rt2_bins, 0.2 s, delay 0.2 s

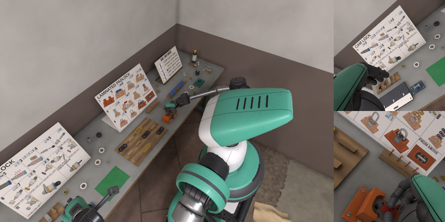R 499 -258 36, -2 6 -100, 100 0 -2, 1, tips 17 35 107, 18 56 108, 6 44 64, -10 43 57, -22 41 52. L 328 498 381, 0 0 -100, -100 0 0, 96, tips 15 12 123, 21 -106 124, 4 -106 125, -13 -107 122, -28 -104 102. Base. Camera 12 469 1127, 37 -52 -77, -82 -57 0

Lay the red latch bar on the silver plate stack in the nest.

0 128 128 126 128 128 128 254 128 128 128 128 128 128 128 128 128 128 128 128 128 128 128 128 128 128 128 128 128 0 128 128 128 128 128 128 128 128 128 128 128 128 128 128 128 128 128 128
